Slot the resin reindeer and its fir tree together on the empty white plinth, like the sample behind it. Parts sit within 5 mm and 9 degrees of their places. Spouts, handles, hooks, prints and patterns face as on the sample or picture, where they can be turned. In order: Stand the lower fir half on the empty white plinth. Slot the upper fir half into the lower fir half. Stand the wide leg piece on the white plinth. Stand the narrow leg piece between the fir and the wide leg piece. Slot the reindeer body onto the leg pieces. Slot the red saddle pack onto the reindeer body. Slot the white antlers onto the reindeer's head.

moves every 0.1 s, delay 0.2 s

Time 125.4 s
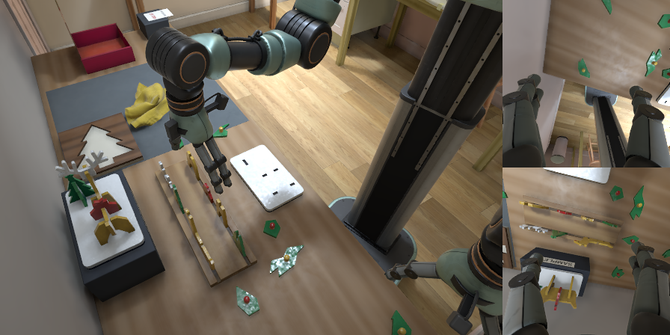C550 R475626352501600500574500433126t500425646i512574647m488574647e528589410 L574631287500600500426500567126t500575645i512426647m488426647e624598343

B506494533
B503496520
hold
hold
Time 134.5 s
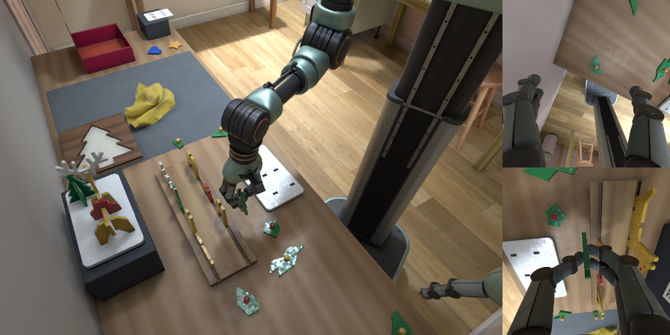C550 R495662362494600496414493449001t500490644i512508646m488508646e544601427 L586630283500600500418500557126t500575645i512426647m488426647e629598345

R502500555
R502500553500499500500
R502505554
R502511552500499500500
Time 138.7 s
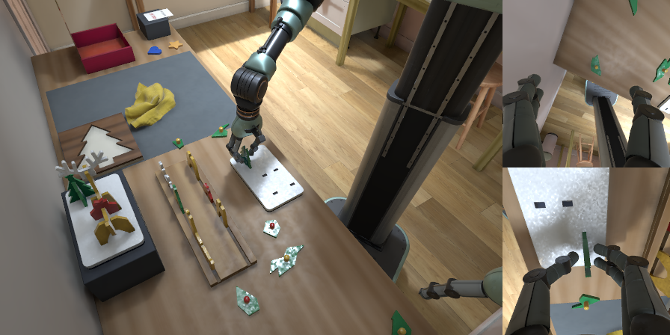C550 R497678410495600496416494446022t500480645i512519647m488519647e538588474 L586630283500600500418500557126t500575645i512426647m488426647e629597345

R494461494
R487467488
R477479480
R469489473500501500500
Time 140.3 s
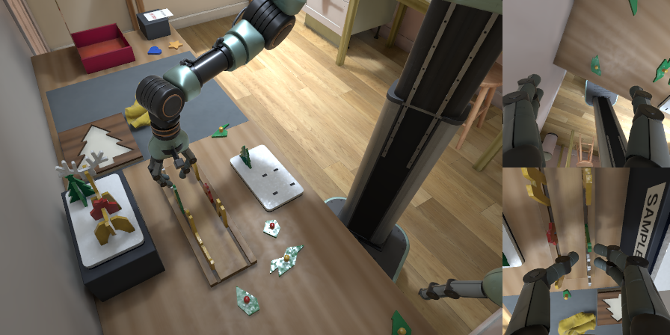C550 R453660373495600497414494449022t500480645i512519647m488519647e511591434 L586631283500600500418500557126t500575645i512426647m488426647e629597345

R501499501
hold
hold
R501503500
R501509501
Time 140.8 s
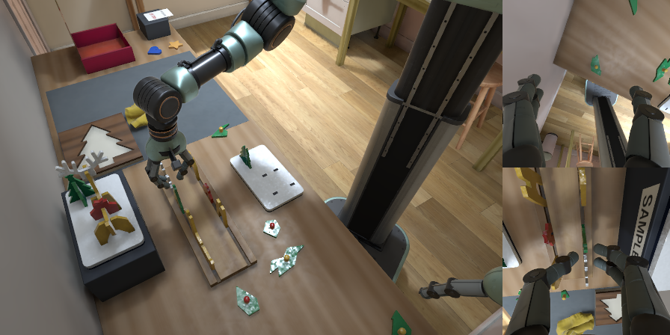C550 R452660373495600496414494449022t500480645i512519647m488519647e510591432 L586630283500600500418500557126t500575645i512426647m488426647e629598345

R501518501500501500500
R501525501
R501526500
R501522500
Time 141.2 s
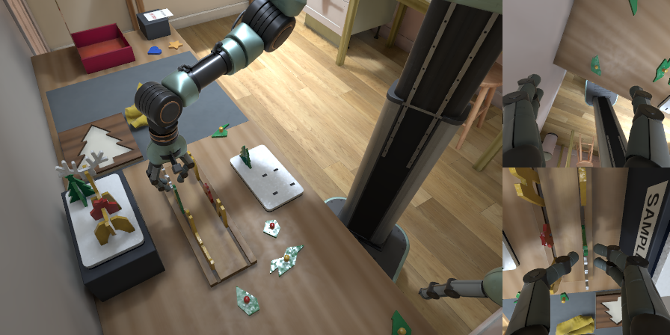C550 R452664373495600496414494450022t500480645i512519647m488519647e511591431 L586630283500600500418500557126t500575645i512426647m488426647e629597345

R501515500
R501511501
hold
hold
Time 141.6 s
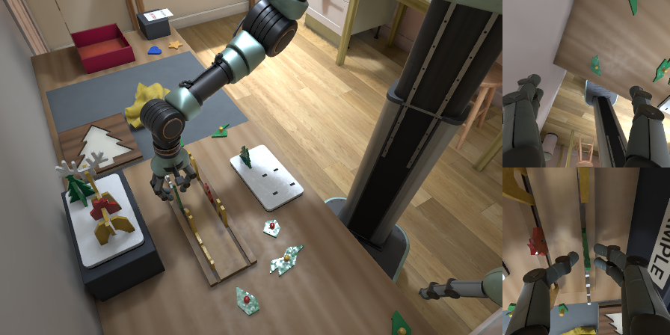C550 R452674373495600497414494450022t500480645i512519647m488519647e511592426 L586630283500600500418500557126t500575645i512426647m488426647e629598345

R502499500
hold
Rt500504500i500496500m500496500
Rt500505500i500495500m500495500
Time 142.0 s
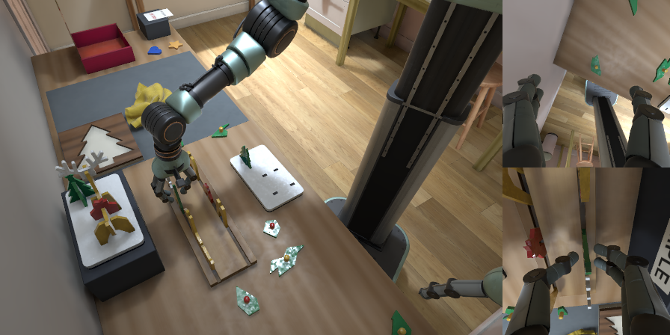C550 R452676373495600496414494450022t500480645i512519647m488519647e511592426 L586630283500600500418500557126t500575645i512426647m488426647e629598345

Rt500505500i500495500m500495500
Rt500505500i500495500m500495500
Rt500505500i500495500m500495500
Rt500505500i500495500m500495500
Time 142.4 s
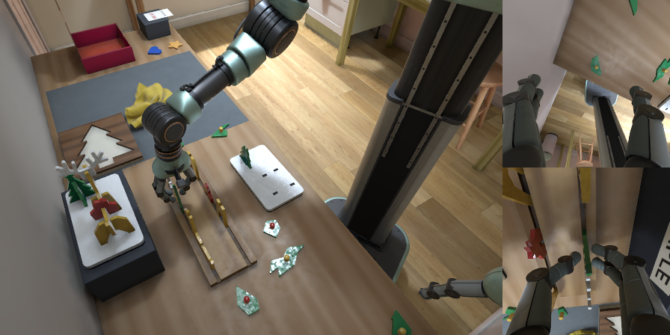C550 R452676372495600496414494450013t500484645i512515647m488515647e512592426 L586630283500600500418500557126t500575645i512426647m488426647e629598345

Rt500505500i500494500m500494500
Rt500501500i500494500m500494500
Rt500509496i500493497m500493497
Rt500520489i500486492m500486492
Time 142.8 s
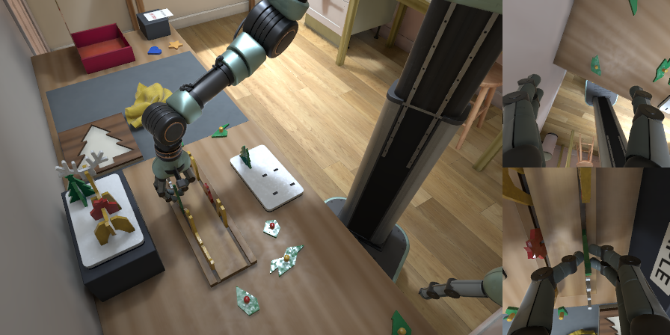C550 R452676372495600496414494450004t500489646i512510647m488510647e512592426 L586630283500600500418500557126t500575645i512426647m488426647e629598345

R501499501t500528483i500481489m500481489
Rt500526484
Rt500526485i500480490m500480490
hold
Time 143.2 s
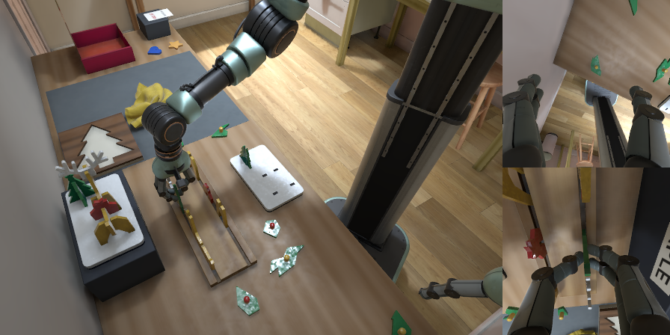C550 R452676372495600496414494450001t500490645i512508646m488508646e512592426 L586630283500600500418500557126t500575645i512426647m488426647e629598345

hold
R502492502500504500500
R504483503500509500500
R508469506500514499500
R511459509500517499500
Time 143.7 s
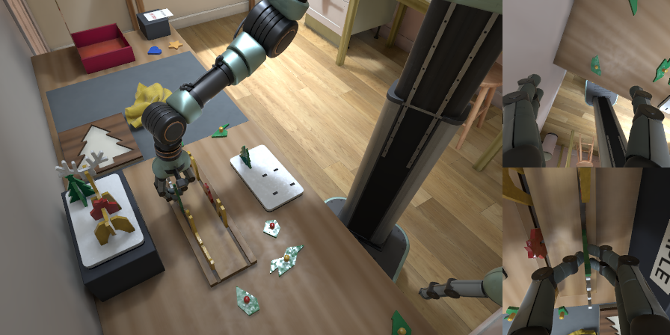C550 R452675373495600497413494452001t500491645i512508646m488509646e512592426 L586630283500600500418500557126t500575645i512426647m488426647e629598345

R514453513500519500500
R518456515500519499500
R522468518500519499500
R524481520500520499500
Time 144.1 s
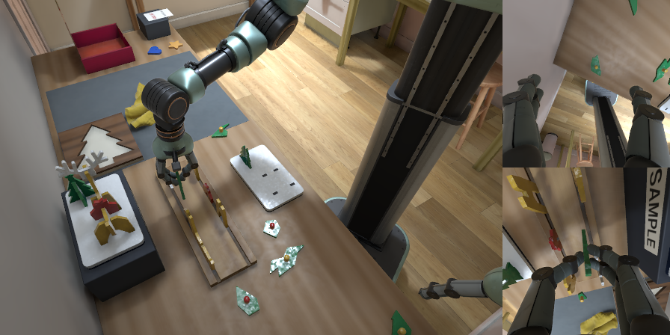C550 R456660376494600498404494472001t500491645i512508646m488508646e512592437 L586630283500600500418500557126t500575645i512426647m488426647e629598345

R526492522500520499500
R526497521500519499500
R526499522501519499500
R526499522501520500500
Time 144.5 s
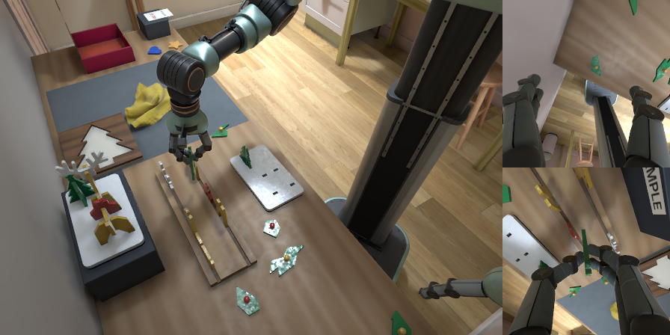C550 R465651384495600499400495499001t500491645i512508646m488508646e514590450 L586630283500600500418500557126t500575645i512426647m488426647e629597345

R526499522500520500500
R526499522500520500500
R526499522500519500500
R526499521500519500500
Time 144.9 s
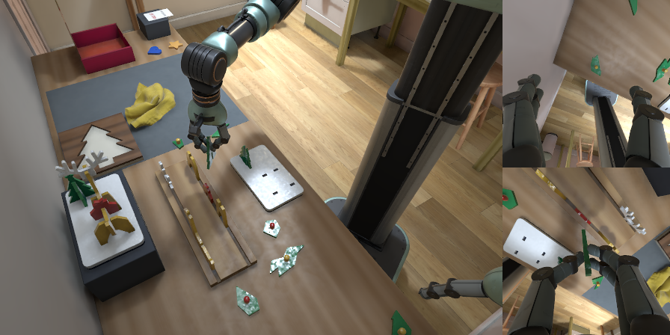C550 R476651392495600501404495527001t500491645i512508646m488508646e518588461 L586630283500600500418500557126t500575645i512426647m488426647e629597345

R526499521500519500500
R525499521500520500500
R523499520500520500500
R520500517500520500500
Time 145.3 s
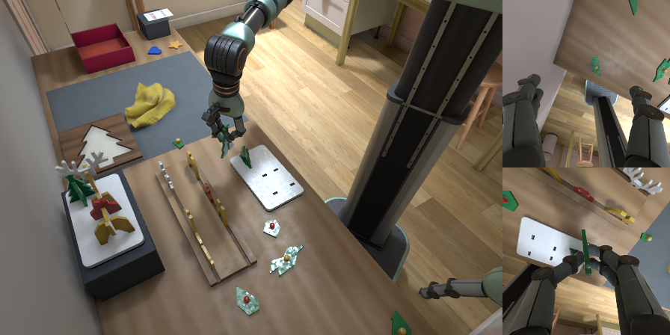C550 R486651401495600503414495551001t500491645i512508646m488508646e521583472 L586630283500600500418500557126t500575645i512426647m488426647e629597345

R517502514500520500500
R513504510501518500500
R509507508501515500500
R506509505501512500500
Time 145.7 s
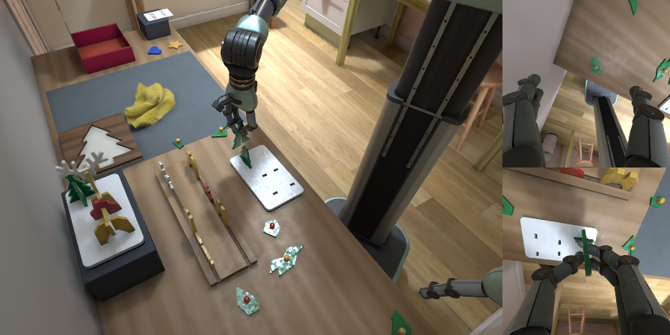C550 R494651408496600504432495573001t500491645i512508646m488508646e523579480 L586630283500600500418500557126t500575645i512426647m488426647e629597345

R504507503500507500500
hold
R501499500
hold
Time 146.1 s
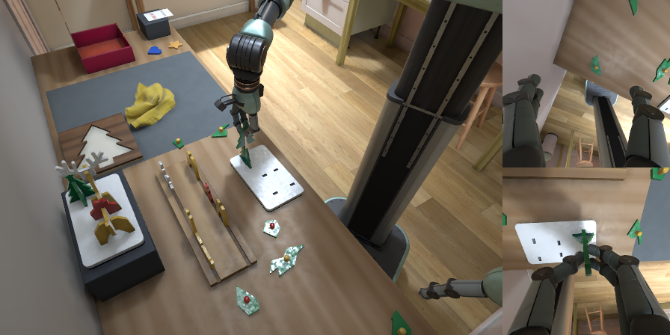C550 R497655410497600505446494584001t500491645i512508646m488508646e527580480 L586630283500600500418500557126t500575645i512426647m488426647e629597345

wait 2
R500502500500501501500
R500506500501501501500
R500508500
R500508500
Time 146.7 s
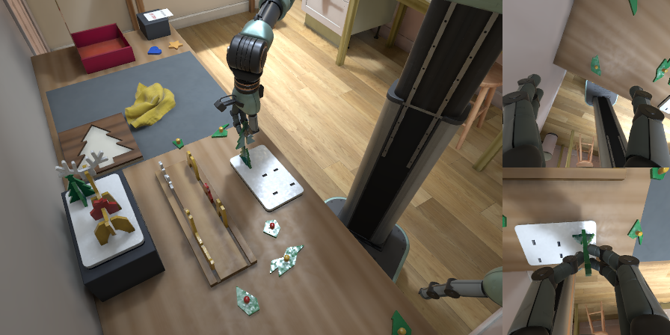C550 R497656410496600505447493584001t500491645i512508646m488508646e527580480 L586630283500600500418500557126t500575645i512426647m488426647e629597345

R501510501
R501512501
R501514501
R501515501
